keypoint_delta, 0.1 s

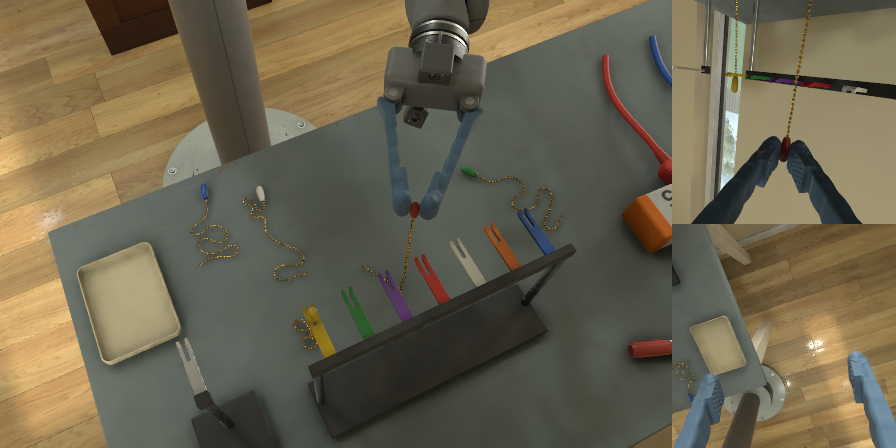R -430 445 185, 0 100 0, -96 0 -28, 124. L 74 492 276, -18 8 -98, 98 -4 -18, 8. Camera 732, 0 89 46, 100 0 0

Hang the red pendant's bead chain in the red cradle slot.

R500500500 L500548500500483500508481498
